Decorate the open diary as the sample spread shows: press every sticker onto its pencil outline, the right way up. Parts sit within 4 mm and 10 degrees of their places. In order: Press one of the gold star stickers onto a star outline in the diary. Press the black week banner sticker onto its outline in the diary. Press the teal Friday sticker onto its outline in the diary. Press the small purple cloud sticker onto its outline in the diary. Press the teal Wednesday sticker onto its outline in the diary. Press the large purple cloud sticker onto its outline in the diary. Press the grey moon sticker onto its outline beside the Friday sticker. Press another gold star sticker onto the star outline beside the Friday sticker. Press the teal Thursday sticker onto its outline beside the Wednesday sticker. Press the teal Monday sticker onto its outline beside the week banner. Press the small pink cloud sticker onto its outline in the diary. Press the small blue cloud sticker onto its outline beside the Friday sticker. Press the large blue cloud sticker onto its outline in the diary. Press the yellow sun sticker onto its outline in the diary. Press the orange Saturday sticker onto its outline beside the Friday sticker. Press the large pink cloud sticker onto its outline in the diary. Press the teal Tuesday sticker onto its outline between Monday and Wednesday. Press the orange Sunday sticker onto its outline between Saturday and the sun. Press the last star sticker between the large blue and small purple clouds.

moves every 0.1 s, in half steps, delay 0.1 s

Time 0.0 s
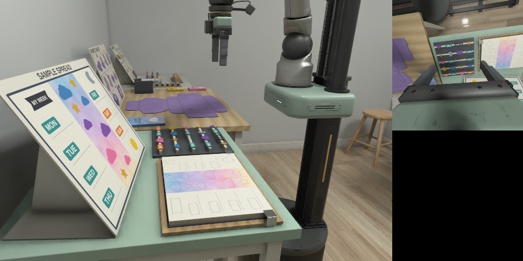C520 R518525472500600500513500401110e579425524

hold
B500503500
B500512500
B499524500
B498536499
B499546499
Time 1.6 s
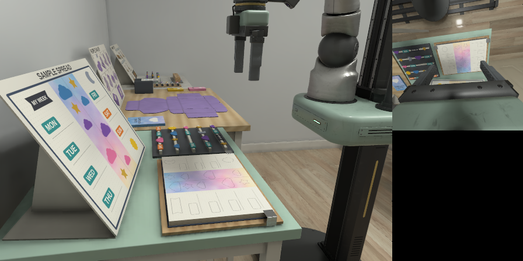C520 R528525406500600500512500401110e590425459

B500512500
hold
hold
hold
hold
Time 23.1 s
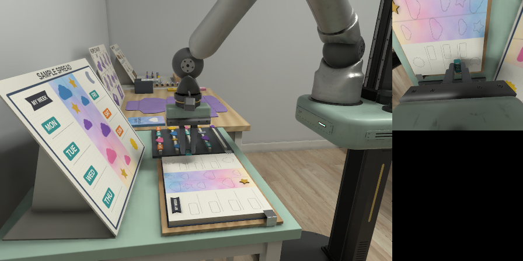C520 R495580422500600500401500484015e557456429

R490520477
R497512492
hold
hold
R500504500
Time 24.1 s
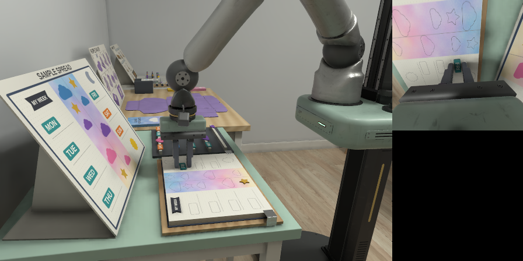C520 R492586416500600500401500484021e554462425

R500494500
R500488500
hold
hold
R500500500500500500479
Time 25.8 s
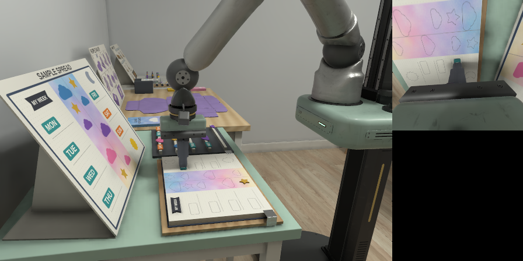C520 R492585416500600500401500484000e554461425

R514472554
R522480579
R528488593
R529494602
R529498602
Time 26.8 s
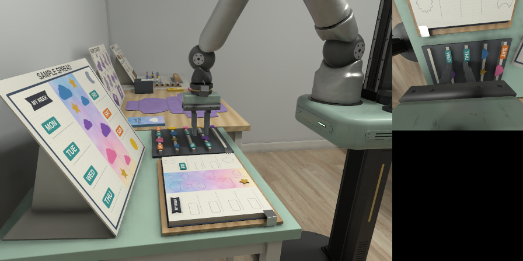C520 R505579460500600499401499483026e554445451

R530500600
R529500602
R528502599
R525506585
R519514568
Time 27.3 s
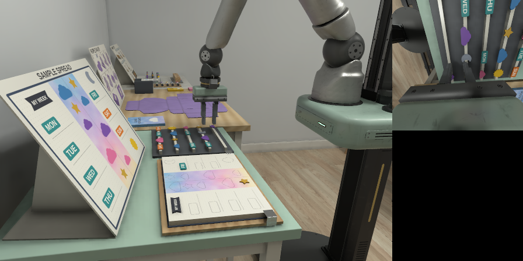C520 R513579488500600499401500483026e553441469

R511518543
R507518525
R503510510
hold
hold
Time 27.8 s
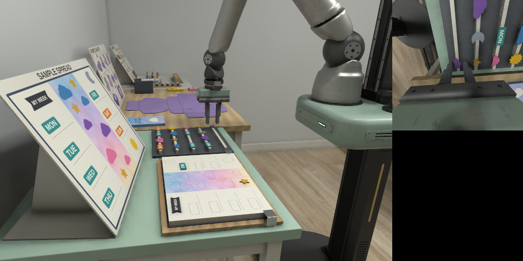C520 R516583500500600500401500483026e550443478

hold
hold
R500510500
R500520500
R500518500
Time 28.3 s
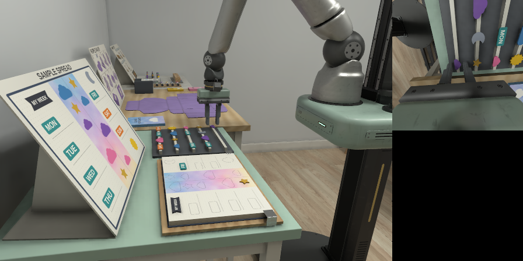C520 R516584499500600500401500483026e550444478

R498508500
hold
R500500500
R502500500500500500486
hold
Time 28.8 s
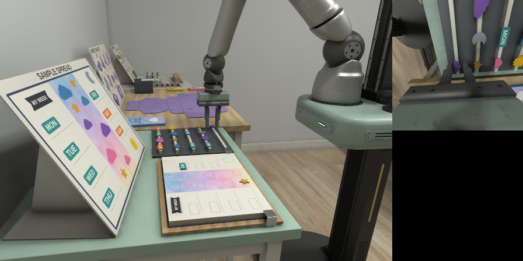C520 R516586499500600500401500484026e548445478

hold
R500500500
R500498500
R500490500
R498480496
R497474474
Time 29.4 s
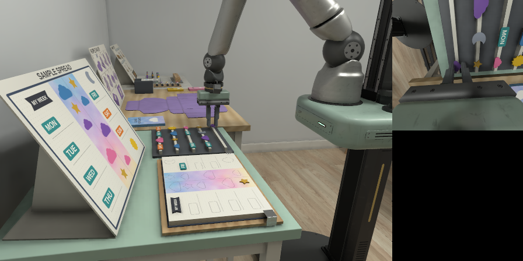C520 R516584499500600500401500484016e549445478

R494472445
R490480421
R488488406
R489496398
R489498396
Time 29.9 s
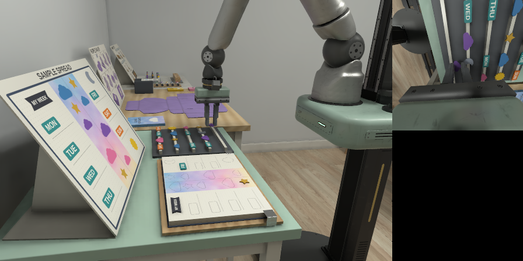C520 R513579480500600500401500484016e554441465

R487500398
R487500398
R489500398
R487500398500500500500
R489502398
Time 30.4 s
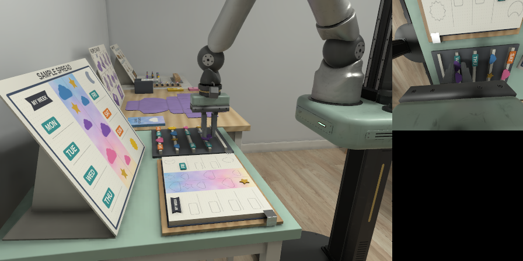C520 R510579452500600500401500484016e558443447

R489502398
R488500400
R487500398
R487500398
R489500398
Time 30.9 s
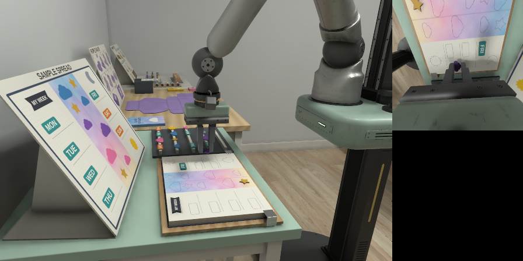C520 R507579423500600500401500484016e562449431

R489500398
R488502402
R489512414
R491522431
R495524453
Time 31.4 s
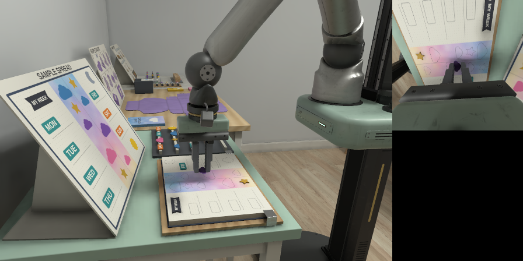C520 R504581397500600501401500484016e566458418

R499520476
R499512490
hold
hold
hold
R500504502
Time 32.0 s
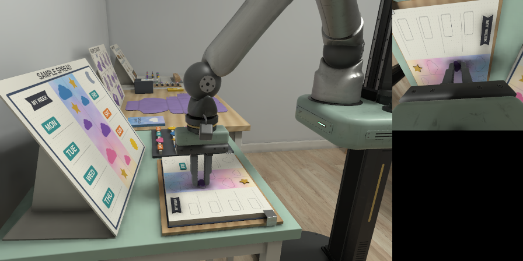C520 R504585392500600500401500484016e565463414

R500508502500500500510
R500506500500500500503
R500502500500500500504
hold
hold
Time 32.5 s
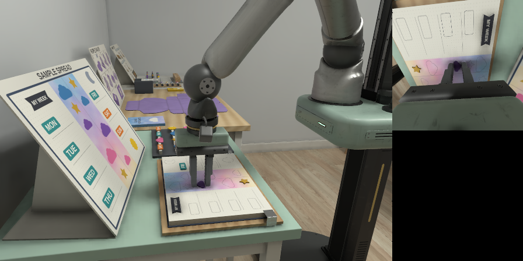C520 R504586392500600500401500484022e564463414

R500494500
R500488500500500500478
R500490500
hold
hold
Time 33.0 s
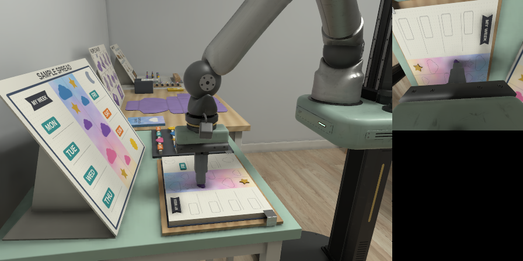C520 R504584392500600500401500484000e565462414

R500502500
R500510500
R500516500
R500512500
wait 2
R500496500
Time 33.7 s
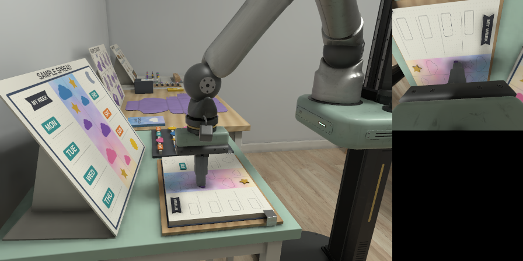C520 R504585392500600500401500484000e564463414

R500484504500500500525
R503472528
R506472555
R508480579
R510488596
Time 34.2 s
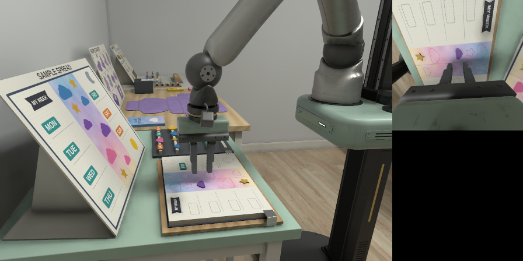C520 R504580401500600500401500484025e565458418

R513494602
R513498602
R511500604
R511500604
R513500602
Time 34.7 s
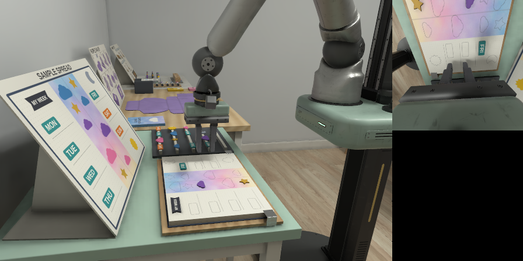C520 R508579429500600500401500484025e562448432

R512502600
R509506587
R509514569
R505518545
R503518524
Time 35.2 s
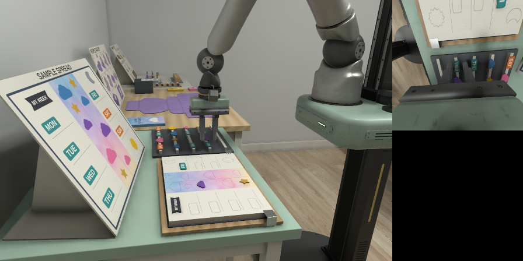C520 R510581453500600500401500483025e556445447

R501510510
hold
R500500500
hold
R500502500
R500510500
R500518500
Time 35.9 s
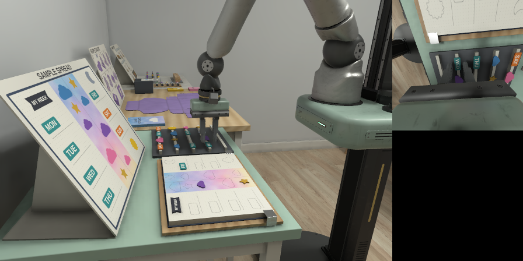C520 R510583455500600500401500484025e555446448

R500516500
R500508500
hold
hold
R500500500500502500486
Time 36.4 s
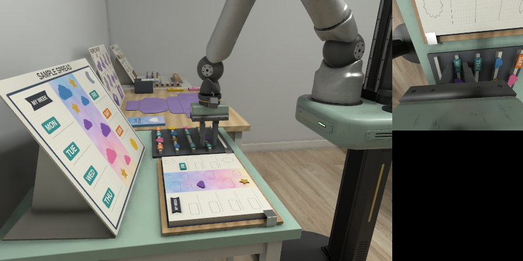C520 R510586455500600500401500484025e553447448

hold
hold
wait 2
R500490500
R500480496
R503474472
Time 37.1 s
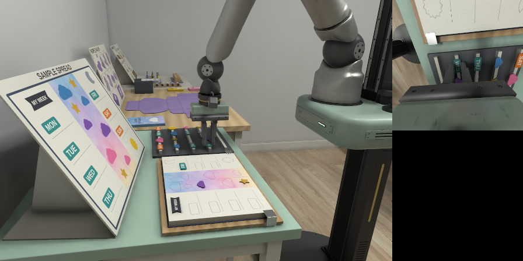C520 R510585455500600500401500484015e553447448

R506472446
R508480424
R510488409
R512496401
R512498401
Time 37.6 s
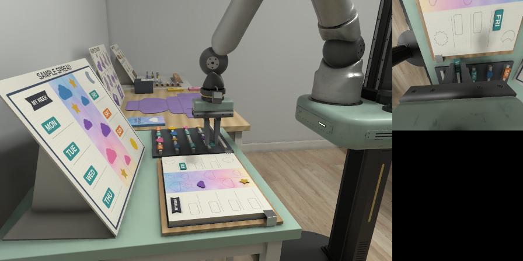C520 R512579439500600500401500484015e562445438

R512500401
R511500401
R511500401
R510500403
R510500403
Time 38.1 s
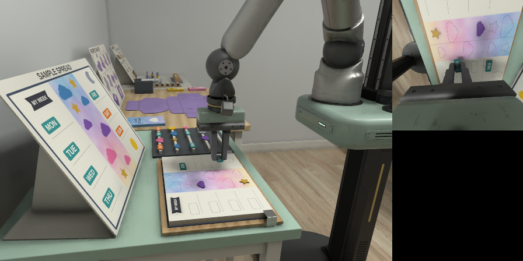C520 R516579411500600500401500484015e570449424

R512502401
R512500401
R512502405
R509512416
R507522432
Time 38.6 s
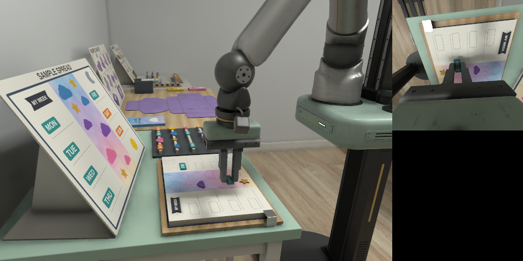C520 R519579384500600500401500484015e577456412

R505524456
R503520476
R501512492
hold
R500500500
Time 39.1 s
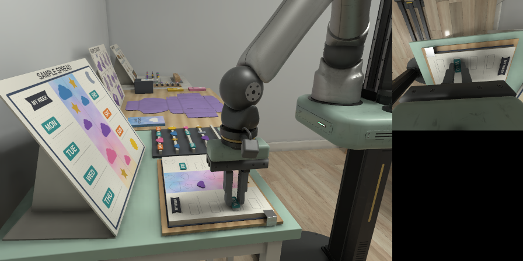C520 R520584373500600500401500484015e577463406

hold
hold
R500504500
R500508500500498500510
R500508500500498500503
hold
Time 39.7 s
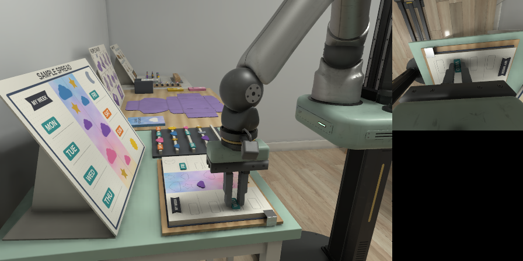C520 R520585373500600500401500484023e577464406

R500500500500500500503
R500498500
R500492500
R500488500500500500479
hold
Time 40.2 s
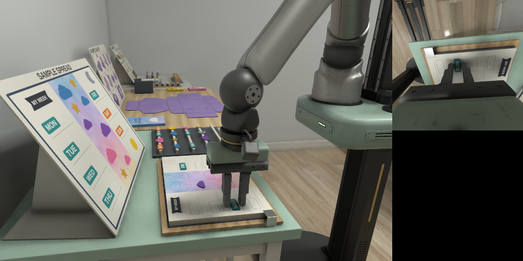C520 R520585373500600500401500484021e577464406

R500498500
hold
R500500500
R500508500
R500516500
R500514500
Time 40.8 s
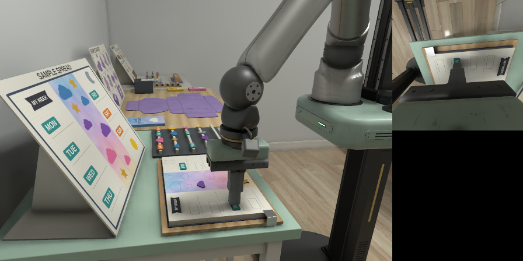C520 R520585373500600500401500484000e577464406

hold
hold
R500496500
R500484504500500500533
R497474528
R494472556
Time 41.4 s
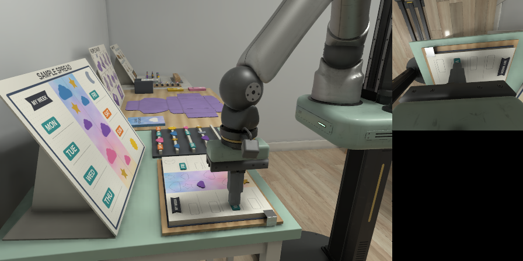C520 R520584373500600500401500484009e577463406

R490480579e494464534
R488488593
R487494601
R485496603
R487500603
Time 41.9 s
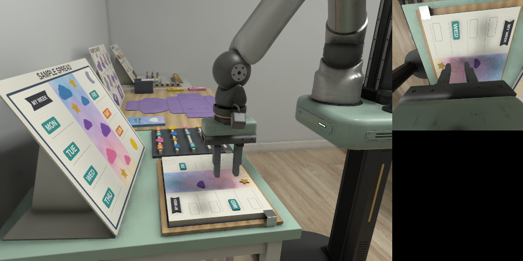C520 R518579395500600500401500483033e574453416

R487500603
R487500601
R487500601
R487500601
R487500603
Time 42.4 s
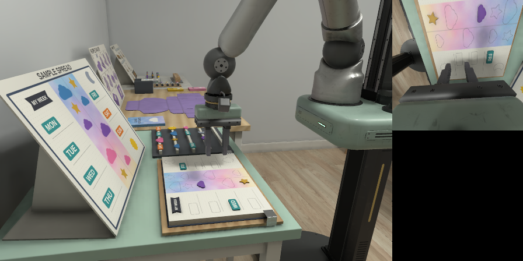C520 R514579423500600500401500483033e566447430

R487500603
R487500601
R487500601
R488500599
R491506588
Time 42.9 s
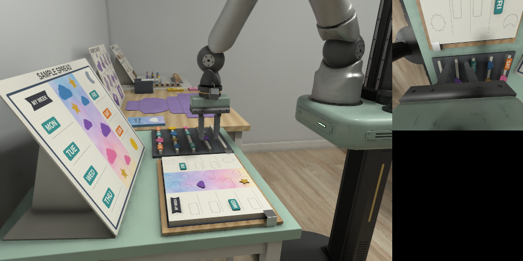C520 R510579452500600500401500483033e558444446

R493514570
R495518546
R495518524
R497512508
R500504502
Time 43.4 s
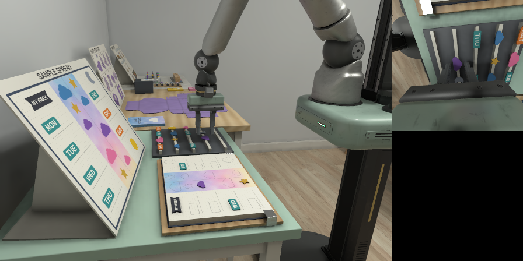C520 R508582468500600500401500483033e552445456

hold
hold
R500510500
R500518500
R500516500
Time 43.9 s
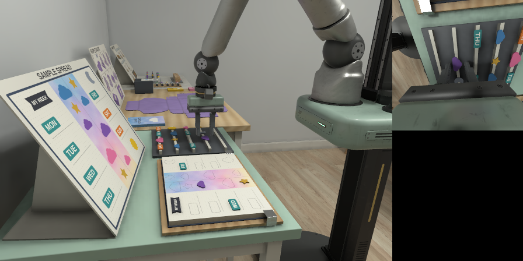C520 R508584469500600500401500484033e550447456

R500508500
hold
hold
R500500500500500500486
hold
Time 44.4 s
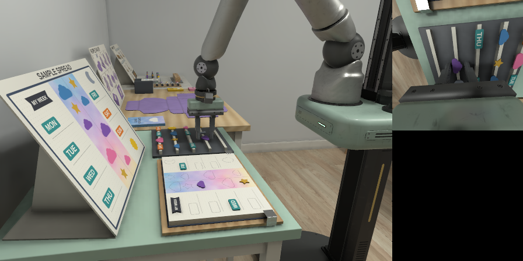C520 R508586469500600500401500484033e549448456

hold
hold
R500498500
R500490500
R501480494
R501474472
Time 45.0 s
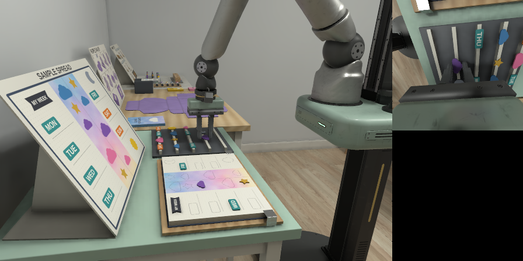C520 R508585469500600500401500484023e550447456

R500474444
R501480418
R500488401
R499494395
R499498393
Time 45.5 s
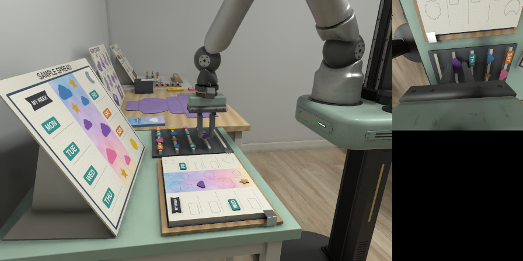C520 R508579449500600500401500484023e559445442

R501500394
R501502394
R499502393
R499502397
R502510410
